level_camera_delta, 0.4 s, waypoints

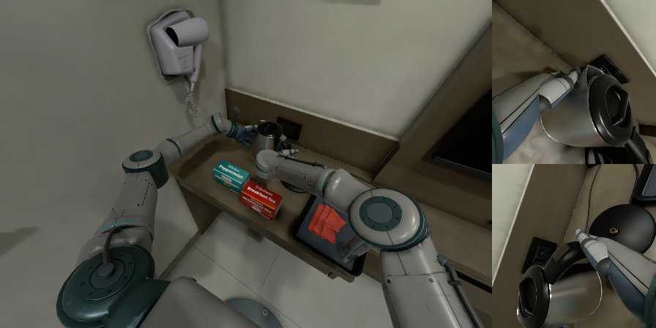R 133 523 574, -15 24 96, 80 60 -2, 25, tips 55 105 72, 27 141 92, 4 149 97, -17 144 89, -40 121 80. L 72 540 639, 88 33 -33, -10 -55 -83, 25, tips 65 -94 81, 32 -130 103, 6 -139 108, -21 -135 100, -45 -111 89. Camera 627, 0 74 67, 100 0 0

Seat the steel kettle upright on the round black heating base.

R494495506500497499503t500498503i500499500m500500500r499494507l500499501 L510496491500503500514t507515512i500501501m500501501r500509507l499502502
